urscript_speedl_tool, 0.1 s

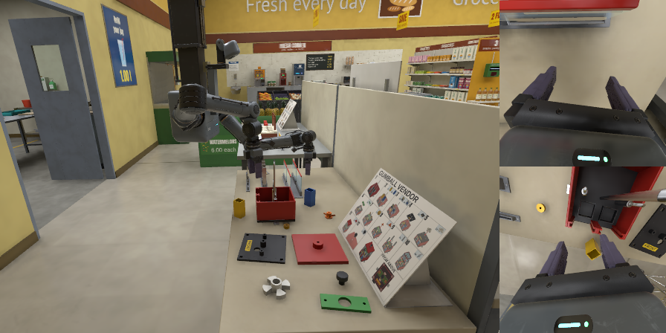R 12 439 1218, 4 100 1, 40 -1 -92, 62. L 338 574 1618, 0 100 0, 19 0 98, 94. Base. Camera 631, -1 32 95, 100 3 0

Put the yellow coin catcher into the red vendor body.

speedl(in_tool([-0.148, 0.016, 0.093, 0.05, -0.02, -0.71]), a=5) # right
rq_move(87) # right
speedl(in_tool([0.000, 0.000, 0.000, 0.00, 0.00, 0.00]), a=5) # left
rq_move(0) # left
set_base([0.000, 0.000, 0.00])
